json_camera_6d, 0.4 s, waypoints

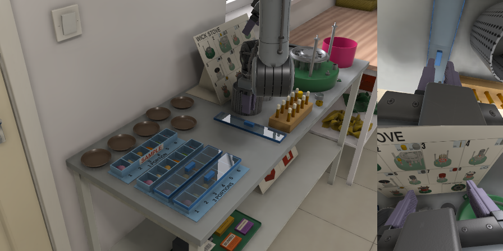R 253 -396 1529, -34 55 76, 53 -55 64, 94. L 208 -61 1334, 0 85 53, 59 -43 68, 22. Base. Camera 739, 0 -84 -53
{"right": {"position": [0.253, -0.396, 1.529], "rotation": [-0.774, -0.624, 0.109, 0.535, -0.552, 0.640], "gripper": 0.094}, "left": {"position": [0.208, -0.061, 1.334], "rotation": [-0.805, -0.314, 0.503, 0.593, -0.428, 0.682], "gripper": 0.022}, "base": [0.000, 0.000, 0.000]}

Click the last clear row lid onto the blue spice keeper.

{"right": {"position": [0.253, -0.396, 1.529], "rotation": [-0.774, -0.623, 0.109, 0.535, -0.552, 0.640], "gripper": 0.094}, "left": {"position": [0.216, -0.017, 1.352], "rotation": [-0.805, -0.315, 0.504, 0.594, -0.429, 0.681], "gripper": 0.022}, "base": [0.000, 0.000, 0.000]}
